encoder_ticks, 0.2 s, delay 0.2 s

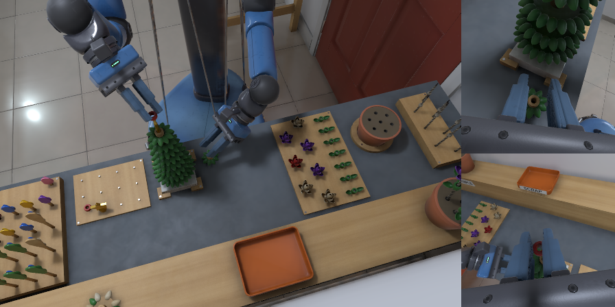R joints -17 18 129 28 -98 161, 526 29 326, 49 63 -60, 79 -61 0, 16. L joints 8 -13 111 46 -70 117, 463 115 60, 51 -61 -61, -77 -64 0, 28. Torso joints 641. Base. Camera 867 241 883, -43 -7 -90, -12 99 -2
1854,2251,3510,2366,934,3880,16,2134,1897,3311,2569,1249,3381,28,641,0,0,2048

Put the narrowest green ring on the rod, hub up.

1855,2229,3501,2365,961,3864,0,2134,1895,3250,2590,1295,3327,28,641,0,0,2048
